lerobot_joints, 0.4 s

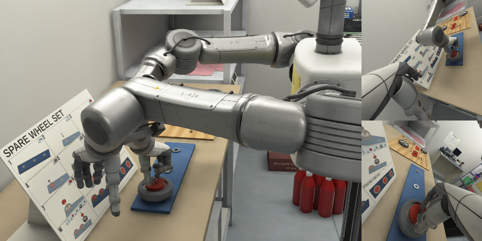R joints 103 1 -99 58 -67 106 0, 494 127 68, 0 1 -100, -32 -95 -1, 5, tips 17 35 122, 19 66 124, 7 46 80, -11 44 71. L joints 57 112 -51 121 124 -51 -22, 501 444 231, 0 0 -100, -71 70 0, 104, tips 9 10 133, 25 -112 135, 6 -113 135, -11 -113 131. Torso joints 652. Base. Camera 190 1121 708, 20 -89 -41, -98 -20 -4
{"right_j1.pos": 103.0, "right_j2.pos": 1.4, "right_j3.pos": -99.3, "right_j4.pos": 58.2, "right_j5.pos": -66.7, "right_j6.pos": 105.7, "right_j7.pos": -0.1, "right_grip.pos": 5, "right_thumb_x.pos": 17.2, "right_thumb_y.pos": 35.4, "right_thumb_z.pos": 122.3, "right_index_x.pos": 18.8, "right_index_y.pos": 66.1, "right_index_z.pos": 123.8, "right_middle_x.pos": 6.9, "right_middle_y.pos": 46.5, "right_middle_z.pos": 79.7, "right_ring_x.pos": -10.6, "right_ring_y.pos": 43.7, "right_ring_z.pos": 71.1, "left_j1.pos": 57.1, "left_j2.pos": 111.5, "left_j3.pos": -50.7, "left_j4.pos": 120.6, "left_j5.pos": 123.8, "left_j6.pos": -51.2, "left_j7.pos": -22.3, "left_grip.pos": 100, "left_thumb_x.pos": 8.8, "left_thumb_y.pos": 10.0, "left_thumb_z.pos": 133.1, "left_index_x.pos": 24.9, "left_index_y.pos": -112.5, "left_index_z.pos": 134.8, "left_middle_x.pos": 6.5, "left_middle_y.pos": -112.6, "left_middle_z.pos": 135.3, "left_ring_x.pos": -11.3, "left_ring_y.pos": -113.2, "left_ring_z.pos": 131.3, "t1.pos": 652.3, "forward.pos": 0.0, "left.pos": 0.0, "turn_left.pos": 0.0}

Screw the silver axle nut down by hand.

{"right_j1.pos": 110.8, "right_j2.pos": 4.5, "right_j3.pos": -100.7, "right_j4.pos": 78.9, "right_j5.pos": -86.9, "right_j6.pos": 93.7, "right_j7.pos": -31.6, "right_grip.pos": 5, "right_thumb_x.pos": 17.6, "right_thumb_y.pos": 35.3, "right_thumb_z.pos": 122.3, "right_index_x.pos": 18.8, "right_index_y.pos": 66.0, "right_index_z.pos": 123.7, "right_middle_x.pos": 6.9, "right_middle_y.pos": 46.6, "right_middle_z.pos": 79.4, "right_ring_x.pos": -10.6, "right_ring_y.pos": 43.7, "right_ring_z.pos": 71.2, "left_j1.pos": 57.0, "left_j2.pos": 111.5, "left_j3.pos": -50.8, "left_j4.pos": 120.7, "left_j5.pos": 123.6, "left_j6.pos": -50.9, "left_j7.pos": -22.3, "left_grip.pos": 100, "left_thumb_x.pos": 8.8, "left_thumb_y.pos": 10.0, "left_thumb_z.pos": 133.1, "left_index_x.pos": 24.9, "left_index_y.pos": -112.5, "left_index_z.pos": 134.8, "left_middle_x.pos": 6.5, "left_middle_y.pos": -112.6, "left_middle_z.pos": 135.3, "left_ring_x.pos": -11.3, "left_ring_y.pos": -113.2, "left_ring_z.pos": 131.3, "t1.pos": 653.8, "forward.pos": 0.0, "left.pos": 0.0, "turn_left.pos": 0.0}
